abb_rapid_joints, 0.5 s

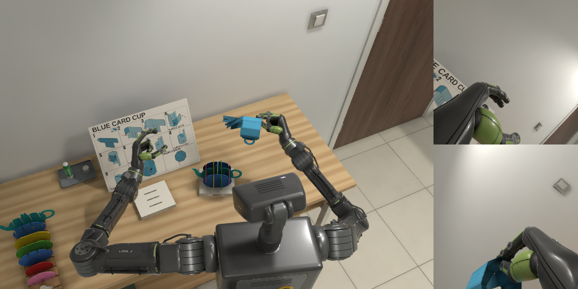R joints 34 34 -30 111 11 -17 111, 568 -78 377, 38 92 6, 85 -38 35, 0, tips 15 41 124, 24 49 125, 7 51 125, -10 43 56, -22 42 51. L joints 30 78 -46 107 74 29 86, 525 299 348, 43 -89 18, -85 -46 -24, 57, tips 15 -10 124, 24 -83 125, 6 -83 125, -10 -40 67, -22 -39 60. Torso joints 421. Base. Camera -524 250 1643, 61 -10 -79, -12 -99 3
T_ROB_R: MoveAbsJ [33.6,33.7,-30.2,111.3,11.3,-16.6,110.6], vmax, fine, tool0;
T_ROB_R: g_MoveTo 0.0;
T_ROB_R: Set_thumb [15.2,40.6,123.8];
T_ROB_R: Set_index [23.9,49.3,125.4];
T_ROB_R: Set_middle [6.8,51.4,124.9];
T_ROB_R: Set_ring [-10.1,43.1,55.6];
T_ROB_R: Set_little [-22.0,42.1,50.7];
T_ROB_L: MoveAbsJ [30.3,78.5,-46.5,107.2,74.1,28.6,86.5], vmax, fine, tool0;
T_ROB_L: g_MoveTo 57.4;
T_ROB_L: Set_thumb [15.3,-10.4,124.2];
T_ROB_L: Set_index [23.8,-83.0,125.3];
T_ROB_L: Set_middle [6.3,-82.6,125.5];
T_ROB_L: Set_ring [-10.1,-40.2,66.5];
T_ROB_L: Set_little [-21.6,-39.2,60.2];
Set_torso [420.6];
Set_base [0.0,0.0,0.0];

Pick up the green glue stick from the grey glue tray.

T_ROB_R: MoveAbsJ [33.6,33.9,-30.2,111.2,11.4,-16.3,110.7], vmax, fine, tool0;
T_ROB_R: Set_thumb [22.9,75.6,103.8];
T_ROB_R: Set_index [17.1,28.9,115.3];
T_ROB_R: Set_middle [4.1,33.6,114.0];
T_ROB_R: Set_ring [-10.2,43.4,55.5];
T_ROB_R: Set_little [-21.6,42.1,50.7];
T_ROB_L: MoveAbsJ [30.4,78.3,-46.3,107.4,74.5,28.3,85.9], vmax, fine, tool0;
T_ROB_L: g_MoveTo 57.8;
T_ROB_L: Set_thumb [15.5,-10.2,124.2];
T_ROB_L: Set_index [23.7,-83.1,125.3];
T_ROB_L: Set_middle [6.3,-82.2,125.3];
T_ROB_L: Set_ring [-10.2,-40.3,65.8];
T_ROB_L: Set_little [-21.4,-39.2,60.3];
Set_base [-22.5,97.3,-2.0];
